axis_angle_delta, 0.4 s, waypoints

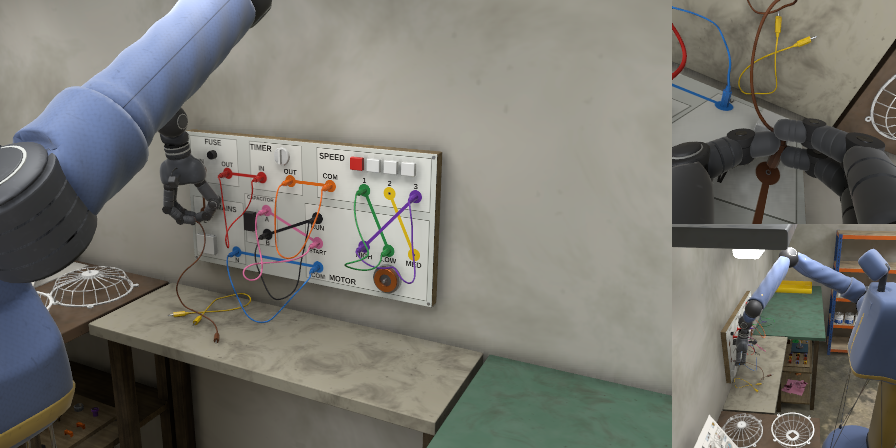R 820 182 1039, 21 1 -98, -36 93 -7, 0, tips 0 -15 159, 15 0 159, -15 7 161. Base. Camera -398 -933 1526, 83 48 -29, 50 -87 -1

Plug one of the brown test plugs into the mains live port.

position: 1.2 0.0 1.3; rotation: 0.45 0.21 0.87 0.1; thumb: 0.0 2.5 -1.8; index: 0.0 -1.6 -1.2; middle: 0.0 -2.4 -1.6
base: 0.0 0.0 0.0
